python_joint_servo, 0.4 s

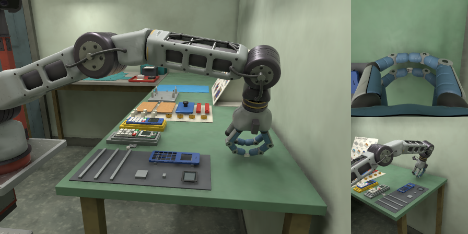R joints 7 63 36 20 84 -11, 1085 -13 843, 0 34 -94, 100 2 0, 0, tips 18 -7 130, 18 5 130, -18 12 131, -18 -12 131. Torso joints 263. Base. Camera 964 -663 1141, -11 95 -31, 99 12 0
arm.servo_j([0.128, 1.104, 0.624, 0.348, 1.471, -0.189])
arm.gripper.move(0.000)
arm.move_thumb(0.018, -0.007, 0.130)
arm.move_index(0.018, 0.005, 0.130)
arm.move_middle(-0.018, 0.012, 0.131)
arm.move_ring(-0.018, -0.012, 0.131)
torso.move(0.263)
base.move(0.000, 0.000, 0.000)

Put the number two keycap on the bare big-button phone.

arm.servo_j([0.117, 0.814, 1.112, 0.375, 1.166, 0.067])
arm.move_thumb(0.018, -0.006, 0.129)
arm.move_index(0.018, 0.003, 0.128)
arm.move_middle(-0.018, 0.008, 0.129)
arm.move_ring(-0.018, -0.008, 0.129)
